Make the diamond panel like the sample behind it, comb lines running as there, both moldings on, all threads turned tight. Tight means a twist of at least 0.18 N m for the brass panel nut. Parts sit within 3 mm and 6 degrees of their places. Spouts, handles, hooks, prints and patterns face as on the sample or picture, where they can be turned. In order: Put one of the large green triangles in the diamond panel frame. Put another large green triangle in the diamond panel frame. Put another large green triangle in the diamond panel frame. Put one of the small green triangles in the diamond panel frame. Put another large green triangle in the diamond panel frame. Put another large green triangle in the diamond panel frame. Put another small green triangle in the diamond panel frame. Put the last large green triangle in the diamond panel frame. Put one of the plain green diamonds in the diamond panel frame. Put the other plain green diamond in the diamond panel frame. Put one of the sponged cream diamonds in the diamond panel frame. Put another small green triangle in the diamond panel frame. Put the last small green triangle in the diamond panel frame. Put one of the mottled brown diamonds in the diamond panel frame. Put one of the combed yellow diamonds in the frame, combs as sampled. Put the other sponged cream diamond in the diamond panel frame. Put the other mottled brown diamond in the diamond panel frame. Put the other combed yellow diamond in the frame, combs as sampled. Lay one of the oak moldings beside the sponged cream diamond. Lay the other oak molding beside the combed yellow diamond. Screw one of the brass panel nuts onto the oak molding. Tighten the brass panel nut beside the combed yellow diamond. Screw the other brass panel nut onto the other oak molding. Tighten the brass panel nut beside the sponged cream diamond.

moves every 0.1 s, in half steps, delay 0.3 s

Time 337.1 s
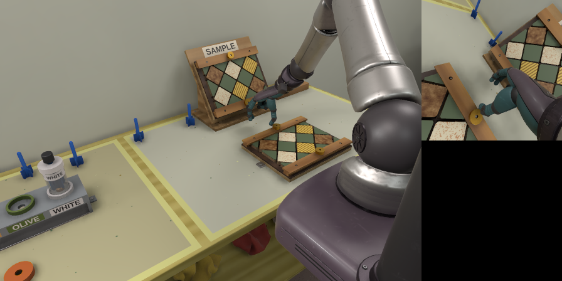C532 R543637500499600501413499548055t522520624i524590625m506589625r490540566l479539559e573522428

Rt504456502
Rt508450504
Rt511449504
Rt513448504
R534500479
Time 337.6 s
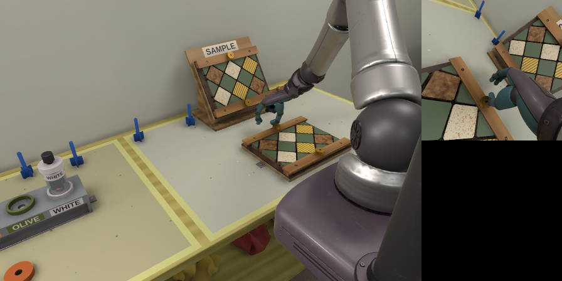C532 R548638494498600501412497548030t512544616i524590625m506589625r490540566l479539559e579519425

R534500479
Rt514447505
hold
R526498483
R509494493t515447505
R498486499t515447505
R499474497t516447504
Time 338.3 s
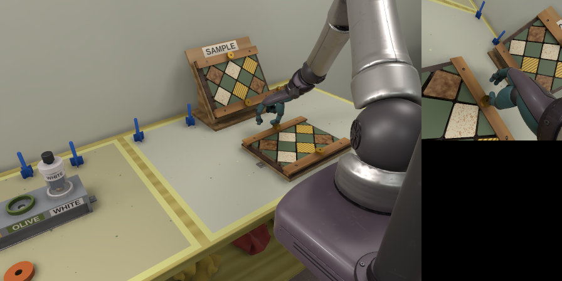C532 R548638494498600501412497548029t512546616i524590625m506589625r490540566l479539559e579519425

R513468488t517451502
R538476476
R533494481t496494500
R524516488t489508503
R514528493t488510503e518516509
